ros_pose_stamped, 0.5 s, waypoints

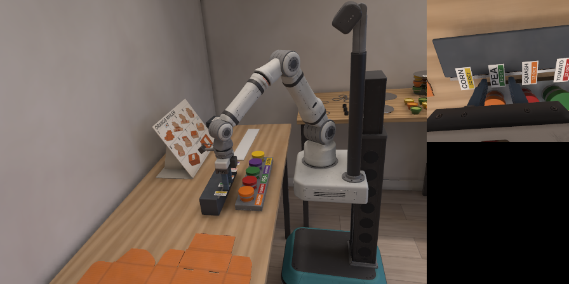R 395 414 84, 0 0 -100, 1 -100 0, 40. Base. Camera 47 1439 730, 32 -86 -39, -95 -29 -13
pose: {position: {x: 0.3954, y: 0.4143, z: 0.0838}, orientation: {x: 1.000, y: 0.007, z: 0.000, w: 0.001}}
gripper: {position: 0.0401}
base: {forward: 0.0000, left: 0.0000, turn_left: 0.000}

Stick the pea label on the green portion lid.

pose: {position: {x: 0.3956, y: 0.4144, z: 0.0842}, orientation: {x: 1.000, y: 0.007, z: 0.001, w: 0.001}}
gripper: {position: 0.0235}
